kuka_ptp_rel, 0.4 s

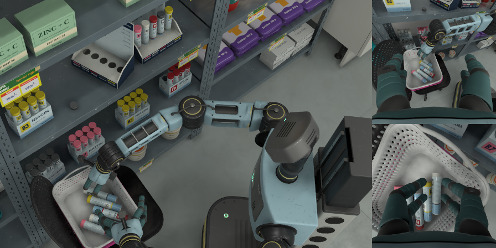R joints 87 7 -96 47 -97 66 -33, 668 -51 582, 33 8 -94, -22 -96 -16, 27, tips 19 -21 131, 19 22 131, -19 22 131, -19 -22 131. L joints 59 45 -23 97 -77 81 -113, 533 144 847, 28 -83 -48, -92 -37 10, 112, tips 19 66 131, 19 -66 131, -19 -66 131, -19 66 131. Torso joints 351. Camera 429 714 2256, -4 -53 -84, -99 -7 9

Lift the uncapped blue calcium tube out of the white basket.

R: PTP_REL {A1 -3.42, A2 -2.25, A3 -0.82, A4 -4.78, A5 -0.88, A6 -3.58, A7 -1.42}
R: GRIP(27.1)
L: PTP_REL {A1 0.01, A2 -0.04, A3 -0.04, A4 -0.08, A5 -0.02, A6 0.00, A7 -0.04}
